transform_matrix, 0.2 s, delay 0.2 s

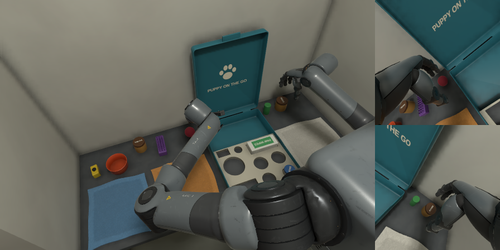R 556 -324 178, 0 1 -100, 99 -14 -1, 80, tips 17 -2 124, 28 94 125, 6 95 125, -17 95 121. L 610 113 146, -1 0 -100, -97 23 1, 68, tips 17 -5 124, 27 -89 125, 6 -89 125, -13 -41 66. Base. Camera 6 382 930, 61 -23 -76, -44 -89 -9
right matrix: 0.142 0.990 -0.004 0.556 0.990 -0.142 0.006 -0.324 0.005 -0.005 -1.000 0.178; gripper: 0.080; thumb: 0.017 -0.002 0.124; index: 0.028 0.094 0.125; middle: 0.006 0.095 0.125; ring: -0.017 0.095 0.121
left matrix: -0.232 -0.973 -0.009 0.610 -0.973 0.232 -0.001 0.113 0.003 0.009 -1.000 0.146; gripper: 0.068; thumb: 0.017 -0.005 0.124; index: 0.027 -0.089 0.125; middle: 0.006 -0.089 0.125; ring: -0.013 -0.041 0.066
base: 0.000 0.000 0.000

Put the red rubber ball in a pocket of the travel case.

right index: 0.028 0.095 0.125
left matrix: -0.151 -0.989 -0.005 0.675 -0.989 0.151 -0.004 0.122 0.004 0.004 -1.000 0.127; index: 0.028 -0.089 0.125; middle: 0.006 -0.088 0.125
